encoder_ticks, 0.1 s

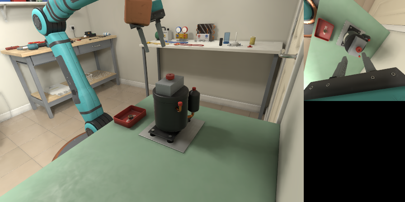R joints 21 -24 106 0 81 49, 441 -144 309, 27 -10 -96, 91 36 22, 44. Camera 572 -703 407, -24 86 -46, 97 23 -7
2284,1780,3251,2049,2967,2607,44

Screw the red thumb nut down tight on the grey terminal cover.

done
